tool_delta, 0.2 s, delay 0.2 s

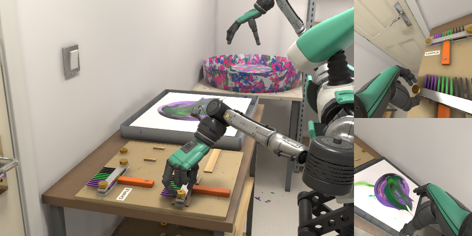R 271 243 1681, 0 100 0, -96 0 26, 96, tips 15 -12 123, 21 106 124, 4 106 125, -13 107 122, -28 104 102. L 10 517 958, -1 100 1, 89 0 45, 33, tips 15 -23 124, 24 -71 125, 7 -70 125, -10 -41 65, -22 -39 59. Base. Camera 577, 0 32 95, 100 0 0

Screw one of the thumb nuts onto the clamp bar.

R500500500500500500500 L500498502501498390499t500499500i500500500m500500500r500500500l500500500 B500500500
